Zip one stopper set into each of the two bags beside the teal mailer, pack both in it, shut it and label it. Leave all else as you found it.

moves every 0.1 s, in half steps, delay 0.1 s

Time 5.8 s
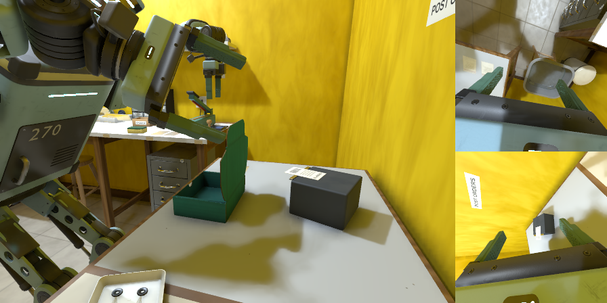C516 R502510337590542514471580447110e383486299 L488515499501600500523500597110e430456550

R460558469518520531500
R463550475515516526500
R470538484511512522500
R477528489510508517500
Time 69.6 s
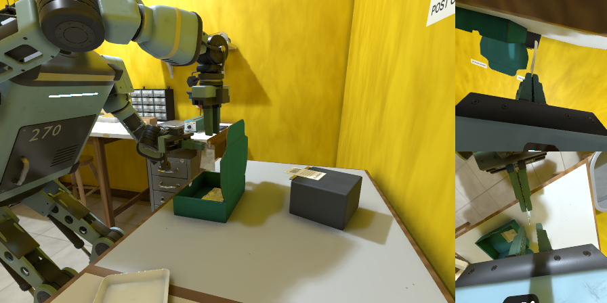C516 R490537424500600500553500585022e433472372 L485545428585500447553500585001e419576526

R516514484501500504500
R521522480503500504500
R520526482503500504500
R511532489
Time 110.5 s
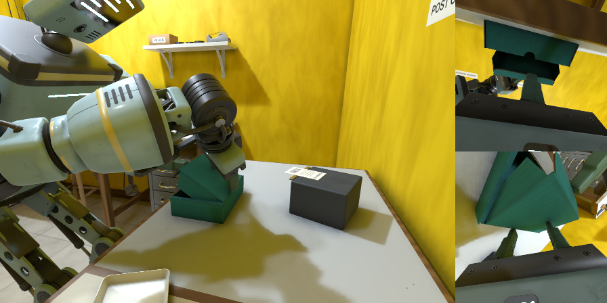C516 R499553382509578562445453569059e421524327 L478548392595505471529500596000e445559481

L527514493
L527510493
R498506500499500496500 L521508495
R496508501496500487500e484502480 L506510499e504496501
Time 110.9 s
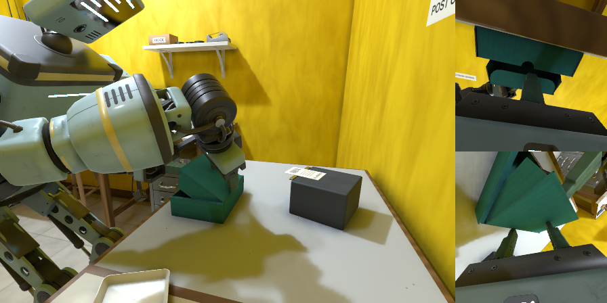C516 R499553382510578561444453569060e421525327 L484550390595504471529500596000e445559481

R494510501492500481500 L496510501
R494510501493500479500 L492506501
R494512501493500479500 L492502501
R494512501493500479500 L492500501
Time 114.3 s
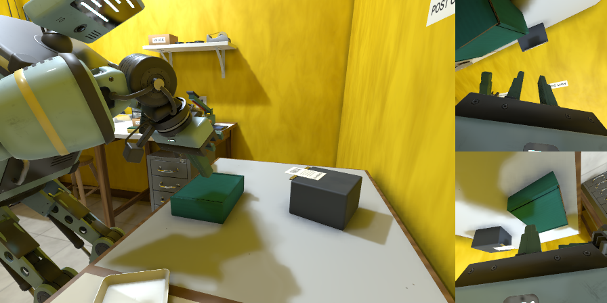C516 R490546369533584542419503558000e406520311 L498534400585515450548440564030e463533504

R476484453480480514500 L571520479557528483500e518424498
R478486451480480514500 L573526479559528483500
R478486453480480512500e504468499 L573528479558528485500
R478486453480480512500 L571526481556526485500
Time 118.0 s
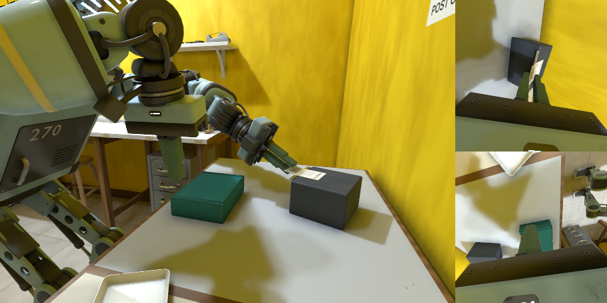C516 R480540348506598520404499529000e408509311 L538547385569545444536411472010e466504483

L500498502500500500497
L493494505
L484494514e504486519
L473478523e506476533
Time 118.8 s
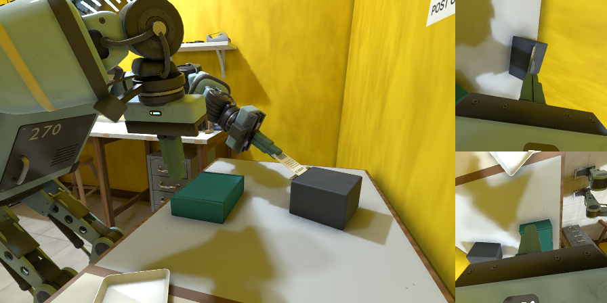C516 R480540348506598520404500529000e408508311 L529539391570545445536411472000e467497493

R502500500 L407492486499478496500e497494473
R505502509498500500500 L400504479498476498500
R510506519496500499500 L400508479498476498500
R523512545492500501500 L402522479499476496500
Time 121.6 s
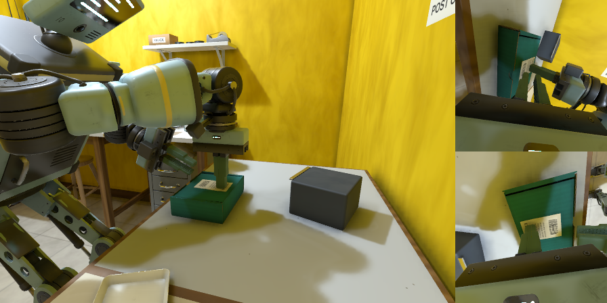C516 R497558381500600500405500531000e432512341 L481547391587541471539409488012e464503474

R494490501 L536486601500500500538e516478609
R477490505 L541486590502504502500e508476610
R463496509 L543484578503508506500e499474607
R473508509 L542484568503510508500e492474608
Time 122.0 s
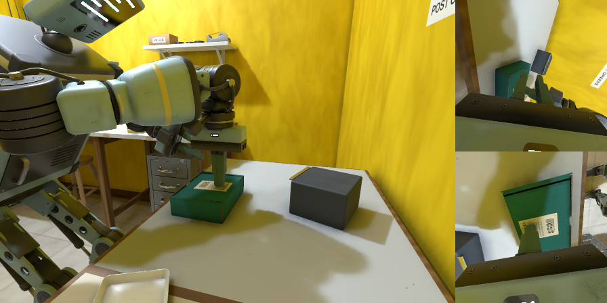C516 R495557382500600500405500531000e431512339 L488544412586541470539409487026e468498497

R492516503 L542482564503512508500e483476599
L545482562503512508500e478476598
L541482558503512508500
R498496502 L531490544503510506500
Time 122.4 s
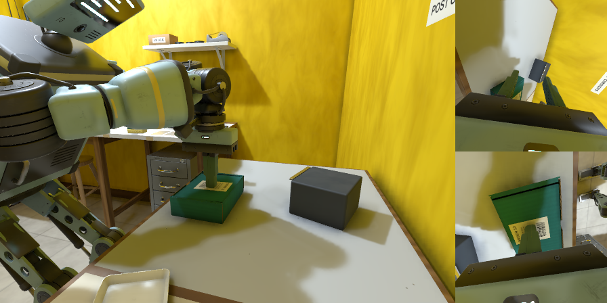C516 R491559383500600500405500531000e429513337 L497540427581547464543412481050e464493520

R494488503 L519492527502506502500
R479490507 L509496511
R465498510
R473510507
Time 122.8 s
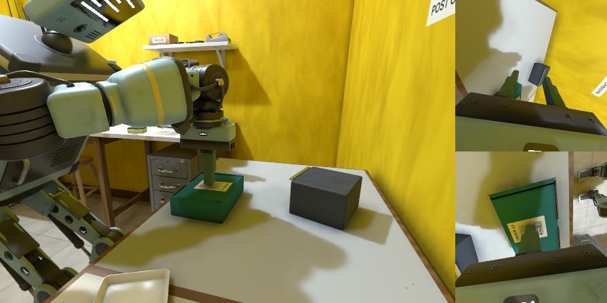C516 R489557384500600500405500531000e429513336 L502538434577550460544413477050e461491530

R492518503
R500514502
hold
hold
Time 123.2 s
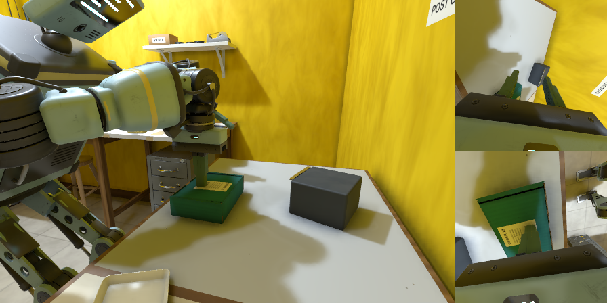C516 R486559384500600500405500531000e428514334 L502538434577550461544413477050e461491530

hold
hold
L502502500
hold
hold
L502500500
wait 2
R500498500
R500486500500500500540
R497468492502500498540
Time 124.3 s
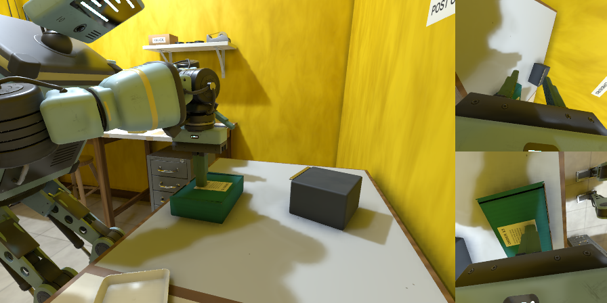C516 R486558384500600500405500531000e428514334 L502538434577550461544413477050e461491530

R490454481504500499540e491474479
R481452461506500499537
R471456442508500497500
R465460427510500497500
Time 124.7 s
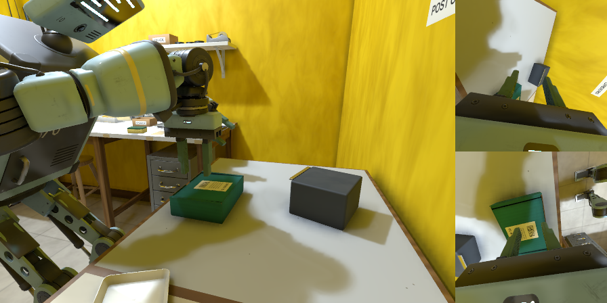C516 R483549378501600504405500531049e425510329 L502538434577550461544413477050e461491530

R461460423512498498500
R463462425513500496500
R466466431513500496500
R474476448508500497500
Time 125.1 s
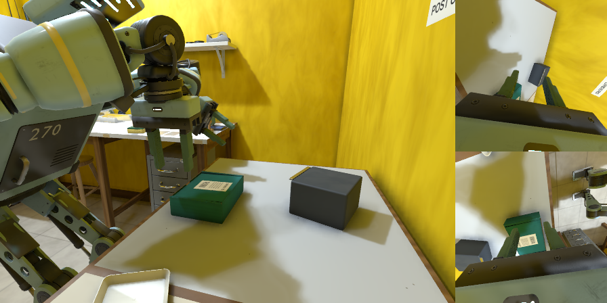C516 R475540362505599513405501531050e413509315 L502538434577550461544413477050e461491530

R484486466506500501500
R492494485
R499498496500500500500
hold
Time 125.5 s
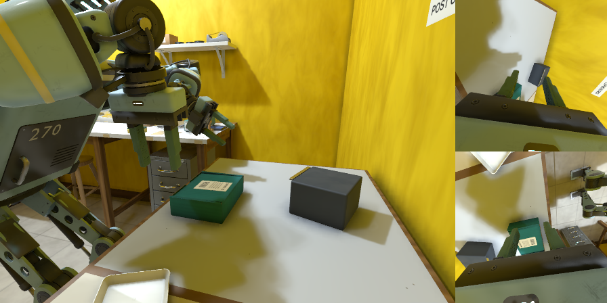C516 R471537355505598517405500531050e406509309 L502538434577550461544413477050e461491530

hold
R500500500
hold
hold
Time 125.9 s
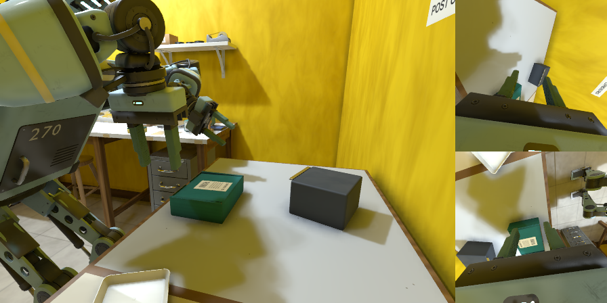C516 R471537355506598517405500531050e406509309 L502538434577550461544413477050e461491530

hold
hold
hold
hold
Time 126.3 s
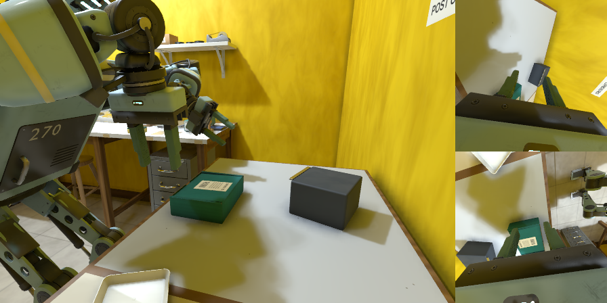C516 R471537355506598516405500531050e406509309 L502538434577550461544413477050e461491530

done
